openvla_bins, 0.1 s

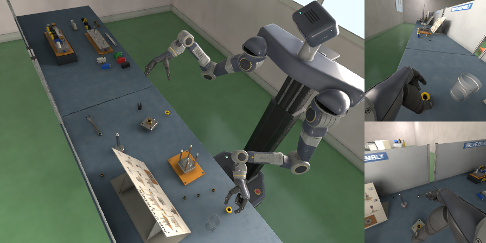R -125 -231 1218, -14 97 19, -99 -14 -2, 96, tips 15 -12 123, 21 106 124, 4 106 125, -13 107 122, -28 104 102. L 234 400 1114, -57 81 16, -71 -58 39, 26, tips 15 -18 125, 15 -76 125, 6 -44 74, -10 -40 66, -21 -39 60. Base. Camera 1122, 11 -64 -76

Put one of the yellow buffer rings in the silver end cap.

128 128 128 128 128 128 255 128 128 128 128 128 128 128 128 128 128 128 128 128 128 128 127 132 133 128 128 128 70 128 128 128 128 128 128 128 128 128 128 128 128 128 128 128 128 128 128
